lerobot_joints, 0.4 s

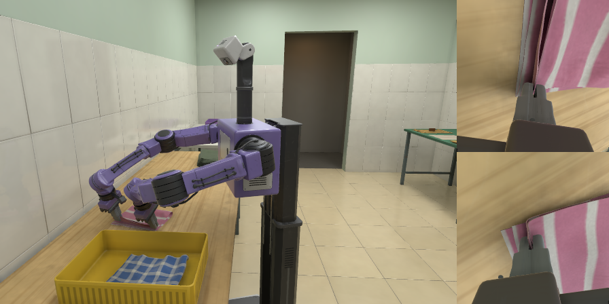R joints 85 12 68 52 -52 -106 106, 582 -162 26, -18 -28 -94, -50 -80 34, 3. L joints 81 19 75 89 -57 -68 49, 425 -57 26, -23 -36 -90, -48 -77 43, 2. Torso joints 737. Base. Camera 353 1107 616, -20 -95 -24, -98 21 -1
{"right_j1.pos": 85.2, "right_j2.pos": 11.8, "right_j3.pos": 68.0, "right_j4.pos": 52.0, "right_j5.pos": -51.6, "right_j6.pos": -106.4, "right_j7.pos": 106.1, "right_grip.pos": 3, "left_j1.pos": 81.2, "left_j2.pos": 18.6, "left_j3.pos": 75.1, "left_j4.pos": 88.5, "left_j5.pos": -56.8, "left_j6.pos": -67.6, "left_j7.pos": 48.8, "left_grip.pos": 3, "t1.pos": 736.5, "forward.pos": 0.0, "left.pos": 0.0, "turn_left.pos": 0.0}

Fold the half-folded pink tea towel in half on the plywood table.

{"right_j1.pos": 84.7, "right_j2.pos": 10.4, "right_j3.pos": 67.7, "right_j4.pos": 49.8, "right_j5.pos": -51.2, "right_j6.pos": -106.9, "right_j7.pos": 105.9, "right_grip.pos": 1, "left_j1.pos": 80.6, "left_j2.pos": 19.0, "left_j3.pos": 75.2, "left_j4.pos": 88.2, "left_j5.pos": -56.4, "left_j6.pos": -67.5, "left_j7.pos": 47.8, "left_grip.pos": 0, "t1.pos": 736.5, "forward.pos": 0.0, "left.pos": 0.0, "turn_left.pos": 0.0}
